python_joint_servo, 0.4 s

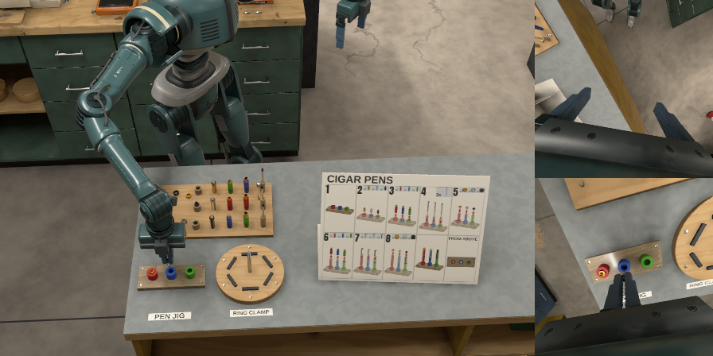R joints 93 77 -116 65 -79 70 -141, 409 -616 94, 0 0 -100, 80 60 0, 6. L joints 120 32 -101 87 -65 97 -126, 479 149 375, 0 0 -100, 0 100 0, 110. Torso joints 489. Base. Camera 1190 -1234 1441, -40 54 -74, 81 58 -1
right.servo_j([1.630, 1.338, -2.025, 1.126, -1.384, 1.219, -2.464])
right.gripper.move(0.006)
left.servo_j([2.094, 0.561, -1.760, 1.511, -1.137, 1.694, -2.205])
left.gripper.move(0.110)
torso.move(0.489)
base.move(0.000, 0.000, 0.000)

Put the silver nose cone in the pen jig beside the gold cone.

right.servo_j([1.609, 1.331, -2.027, 1.119, -1.374, 1.199, -2.466])
right.gripper.move(0.000)
left.servo_j([2.094, 0.560, -1.760, 1.510, -1.137, 1.694, -2.206])
